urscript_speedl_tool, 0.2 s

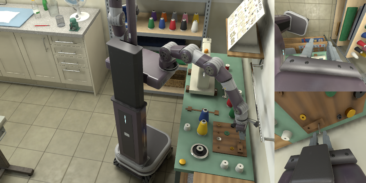R 576 1328 1041, 23 97 -11, 46 0 89, 20. L -67 993 1870, 5 99 13, 38 -14 92, 44. Base. Camera 1418, -3 67 74, 100 4 0

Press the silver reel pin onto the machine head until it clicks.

speedl(in_tool([0.013, -0.001, 0.051, 0.00, 0.00, 0.00]), a=5) # right
rq_move(201) # right
speedl(in_tool([0.000, 0.000, 0.000, 0.00, 0.00, 0.00]), a=5) # left
rq_move(136) # left
set_base([0.000, 0.000, 0.00])
